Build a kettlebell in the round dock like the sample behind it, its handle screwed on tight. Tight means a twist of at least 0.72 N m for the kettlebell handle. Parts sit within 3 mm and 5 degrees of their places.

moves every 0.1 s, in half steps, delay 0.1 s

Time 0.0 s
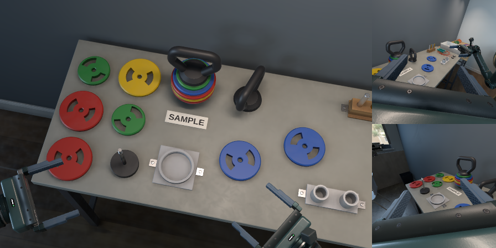C567 R537771314428507569568488572110e552813223 L439748319592507538537504407110e359804263

hold
B502502497
B507507491
B515514482
B522520473
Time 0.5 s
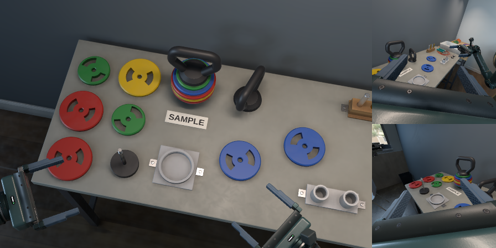C567 R537771314429507570569488571110e551813222 L438748321593507536536504407110e358804266

B528525465
B532529460
B535531457
B536531456
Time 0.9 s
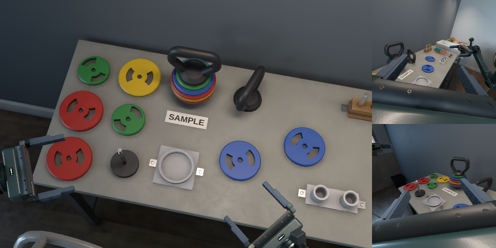C567 R533771317439507579578487561110e535813225 L436748336597507524524504403110e349804293

B535531457
B531528461
B527525466
B522520473
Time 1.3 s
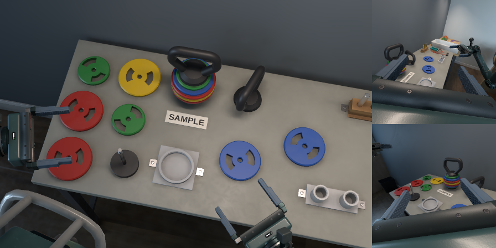C567 R530771321449507586585487551110e520813228 L436748352599507512511504401110e344804319

B515514481
B508507490
hold
hold
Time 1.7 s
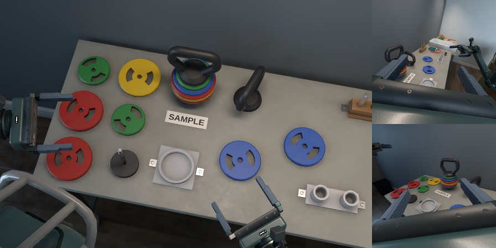C567 R529771322452507588587488548110e516813230 L437748357599507508508504400110e344804328

hold
hold
hold
R473514514492496497494 L498520525500496504496
R443532529484492494485 L496544552499492512490
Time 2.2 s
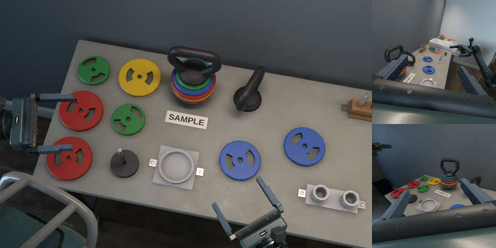C567 R530771322452507588587488548110e516813230 L437748356599507508508504400110e344804327

R426544541477490493500 L494560570496490515500
R422550547474488490486 L494566577496490517484
R426554556473488488500 L493570579496488517500
R432556560475490487492 L492568582496486517479
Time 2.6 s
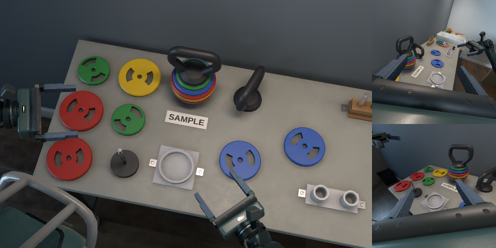C567 R515779330447523581582491556087e520811230 L436760370597518514514503401110e342804327

R430554559477490486500 L491568580495488518500
R425552557477490486492e553488566 L491568580495488518490
R418546551477490488500e543492579 L492568582495486518500
R412542543477490488493e532496588 L493568579495486518494
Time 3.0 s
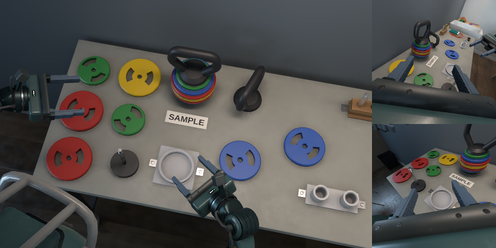C567 R496792344443545569576494565071e534807245 L434778390592533523524502403083e343802330

R408538529478492485500e516502596 L491568580495488518500
R405536522478492484491e497512602 L491568580494488516494
R404536520478490484500e478516608 L491568580494486516500
R407538521478490484494e462516608 L491570580494486516494
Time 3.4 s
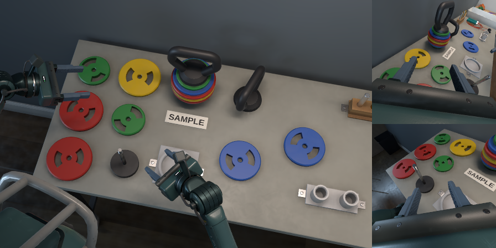C567 R478800350444559559571497570056e536808261 L432791406585544528531501405071e347800334

R420534522483492486500e457514595 L491568580492486517500
R441528524486494489500e460508574 L491568578492486517495
R467516514492496492500 L493568578492486517500
L493566578491486515496
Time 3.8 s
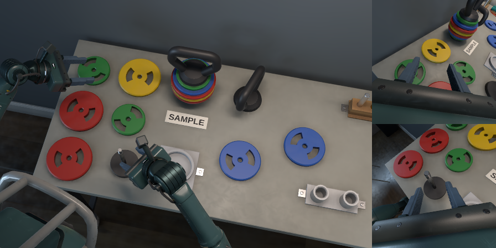C567 R460807355449573545566500575050e526811283 L430808425575557534541500409060e357795343

R500500500 L492556567492488512500
L495544553496492511500
L496524530499494507500
L499508512
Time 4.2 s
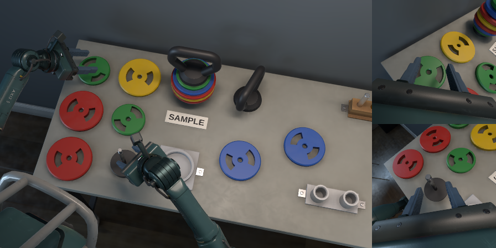C567 R460808356449573545566500575050e526811283 L429820438567565536547500412056e365789348

hold
hold
R486512508498500501495
R472524517498500501487
